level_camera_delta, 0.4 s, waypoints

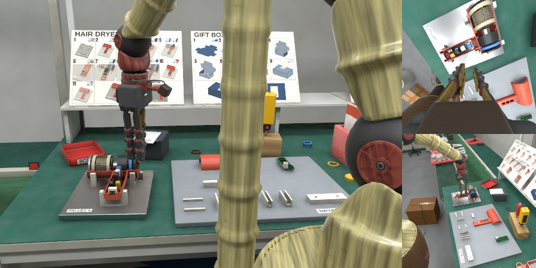R -158 335 859, 0 100 1, 29 -1 96, 20. Base. Camera 475, 0 32 95, 100 -1 0

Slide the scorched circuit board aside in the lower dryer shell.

R433506465500463501500 B500500500
